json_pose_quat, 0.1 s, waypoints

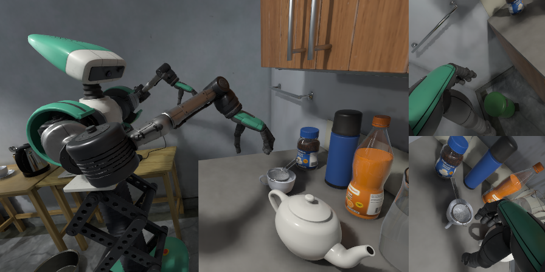R 574 -192 182, -4 -4 -100, 100 -9 -3, 69, tips 15 5 124, 21 89 125, 4 89 125, -12 89 122, -28 90 109. L 359 278 249, 0 0 -100, -100 1 0, 96, tips 15 12 123, 21 -106 124, 4 -106 125, -13 -107 122, -28 -104 102. Camera 435 -737 454, -1 93 -36, 99 -3 -12
{"right": {"position": [0.574, -0.192, 0.182], "rotation": [0.003, 0.736, 0.676, -0.028], "gripper": 0.069, "thumb": [0.015, 0.005, 0.124], "index": [0.021, 0.089, 0.125], "middle": [0.004, 0.089, 0.125], "ring": [-0.012, 0.089, 0.122], "little": [-0.028, 0.090, 0.109]}, "left": {"position": [0.359, 0.278, 0.249], "rotation": [0.001, 0.704, -0.710, 0.000], "gripper": 0.096, "thumb": [0.015, 0.012, 0.123], "index": [0.021, -0.106, 0.124], "middle": [0.004, -0.106, 0.125], "ring": [-0.013, -0.107, 0.122], "little": [-0.028, -0.104, 0.102]}}

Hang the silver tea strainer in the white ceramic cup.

{"right": {"position": [0.520, -0.197, 0.200], "rotation": [-0.003, 0.737, 0.676, -0.003], "gripper": 0.068, "ring": [-0.013, 0.090, 0.122], "little": [-0.028, 0.091, 0.109]}, "left": {"position": [0.359, 0.278, 0.250], "rotation": [0.000, 0.708, -0.707, 0.000]}}
